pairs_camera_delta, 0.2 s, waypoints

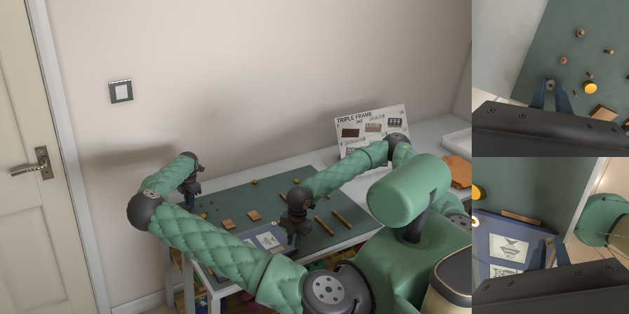R 215 321 1624, -1 85 53, 84 30 -45, 18. L -196 197 1841, -1 85 53, 67 40 -62, 18. Base. Camera 1188, 1 -85 -53

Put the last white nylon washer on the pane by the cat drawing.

R: position x=+0 y=+3 z=+2 grip=-5 | L: position x=+3 y=-27 z=-24 rotation rx=-0.1 ry=+0.0 rz=+0.0 grip=-5 | base forward=+0 left=+0 turn_left=+0.0
